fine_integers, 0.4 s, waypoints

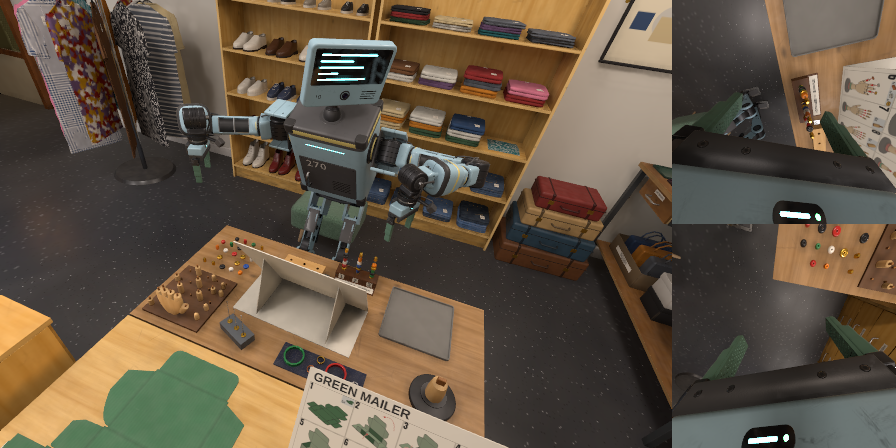R 434 -388 1056, 0 0 -100, 92 39 0, 110. L 400 377 1022, 1 0 -100, 91 -42 1, 110. Base. Camera 1329 417 1703, -77 -22 -60, -34 93 10
43373,-38779,105600,-17291,-26207,17,11000,39989,37708,102210,26431,16833,56,11000,0,0,0

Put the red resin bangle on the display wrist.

43408,-38659,105637,-17291,-26209,42,11000,40058,37831,102193,26424,16829,34,11000,3887,4459,-285
